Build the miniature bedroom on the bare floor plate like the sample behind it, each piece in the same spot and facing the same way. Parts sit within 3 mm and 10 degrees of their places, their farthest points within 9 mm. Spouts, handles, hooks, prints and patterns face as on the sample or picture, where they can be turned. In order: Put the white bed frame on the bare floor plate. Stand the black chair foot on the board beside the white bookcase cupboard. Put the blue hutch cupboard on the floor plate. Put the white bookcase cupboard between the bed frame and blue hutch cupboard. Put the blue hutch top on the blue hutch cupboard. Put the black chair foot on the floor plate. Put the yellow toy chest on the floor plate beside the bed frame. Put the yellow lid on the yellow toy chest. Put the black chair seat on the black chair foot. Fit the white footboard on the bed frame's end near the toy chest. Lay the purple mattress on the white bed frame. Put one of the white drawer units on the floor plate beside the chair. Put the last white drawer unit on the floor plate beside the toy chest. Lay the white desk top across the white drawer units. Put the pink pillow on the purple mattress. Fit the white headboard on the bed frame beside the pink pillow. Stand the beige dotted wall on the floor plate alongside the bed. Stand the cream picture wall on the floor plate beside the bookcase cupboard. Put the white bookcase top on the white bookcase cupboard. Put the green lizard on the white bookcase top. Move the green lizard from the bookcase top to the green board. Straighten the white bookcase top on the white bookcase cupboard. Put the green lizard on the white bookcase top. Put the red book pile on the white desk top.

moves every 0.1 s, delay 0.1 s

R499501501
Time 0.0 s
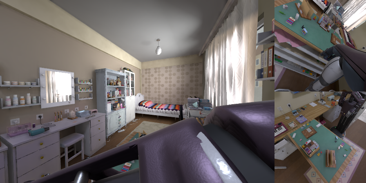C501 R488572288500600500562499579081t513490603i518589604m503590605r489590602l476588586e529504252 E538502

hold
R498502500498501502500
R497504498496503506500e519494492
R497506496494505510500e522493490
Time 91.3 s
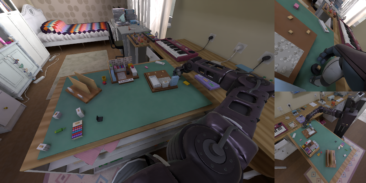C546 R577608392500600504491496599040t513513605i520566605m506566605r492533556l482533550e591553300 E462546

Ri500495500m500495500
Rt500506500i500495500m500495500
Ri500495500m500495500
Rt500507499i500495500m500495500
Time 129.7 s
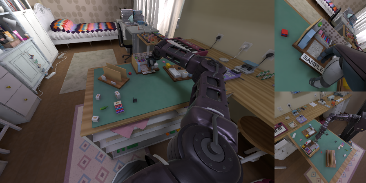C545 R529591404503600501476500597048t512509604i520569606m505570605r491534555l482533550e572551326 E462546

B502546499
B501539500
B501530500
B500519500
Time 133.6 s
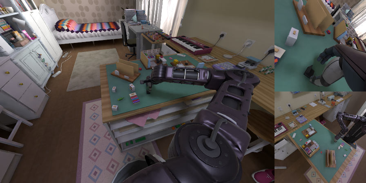C545 R522601359499600502488498599040t513513605i520566605m505566605r492534555l482533550e589553311 E462546

R499518499
R499516499
R500514499
R500509500
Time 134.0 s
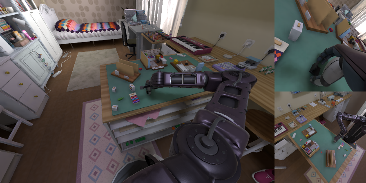C545 R522608359500600503487497599040t513513605i520566605m505566605r492534555l482533550e588554312 E462546

R499504500
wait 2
Rt500505500i500495500m500495500
hold
Rm500495500
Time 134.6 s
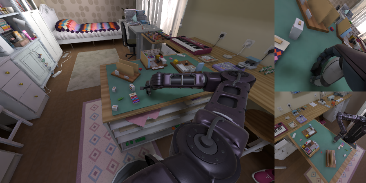C545 R522609359500600503488497599039t513513604i520565605m505565605r492534555l482533550e588554312 E462546

Rt500505500i500496500m500495500
Rt500505500i500496500m500495500
Ri500496500m500495500
Rt500501500i500496500m500495500
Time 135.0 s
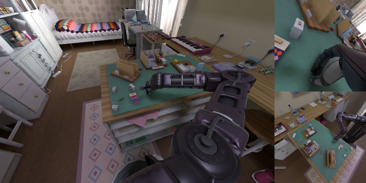C545 R522609359500600503488497599032t512514605i520559605m505558605r492534555l482533550e588554313 E462546

Ri500496500m500495500
Ri500496500m500495500
Ri500496500m500495500
Ri500496500m500495500
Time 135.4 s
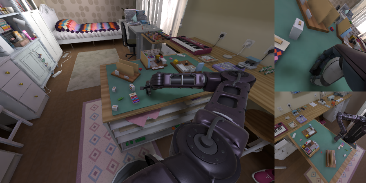C545 R522609359500600503488497599027t512513605i520554605m505552605r492534555l482533550e588554312 E462546

Ri500496500m500495500
Ri500495500m500495500
Ri500495500m500499500
Rt500504500i500499500m500499499
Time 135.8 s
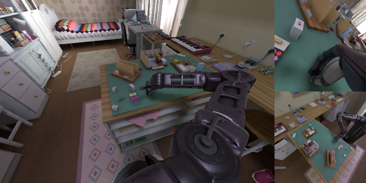C545 R522609359500600503488497599023t512513605i520550605m505547606r492534555l482533550e588554312 E462546

Rt500509499i500499499m500497498r500500499l500500499
R499501499t501513498i499497498m500495497r500500497l500500498
R499492499m500495498l501500498
R499481500t501512498i499496499l501500498
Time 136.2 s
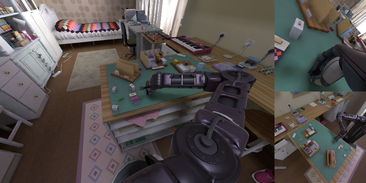C545 R522609359500600503488497599021t512514605i520549605m505547605r492534554l482533549e588554312 E462546

R499471499m499494498r500500498l501501498
R499467499r500500498
R499471499i499495498r500500498l500500498
R499478500
